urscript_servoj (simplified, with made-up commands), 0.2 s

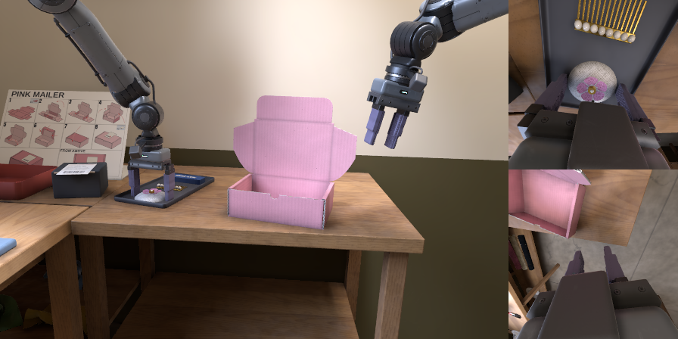R joints 16 53 -64 120 -59 -43 101, 229 -169 1002, 1 21 -98, 46 -87 -18, 40. L joints -5 47 -39 75 -36 -32 70, 251 399 816, 2 0 -100, -5 -100 0, 94. Torso joints 705. Base. Camera -635 -127 1130, 94 26 -24, 27 -96 2
right: servoj([0.2861, 0.9193, -1.1166, 2.0953, -1.0319, -0.7550, 1.7666])
right: rq_move(147)
left: servoj([-0.0823, 0.8123, -0.6800, 1.3134, -0.6258, -0.5560, 1.2222])
left: rq_move(0)
set_torso([0.705])
set_base([0.000, 0.000, 0.0000])

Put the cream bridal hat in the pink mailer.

left: servoj([-0.0811, 0.8103, -0.6807, 1.3085, -0.6246, -0.5527, 1.2194])
left: rq_move(49)
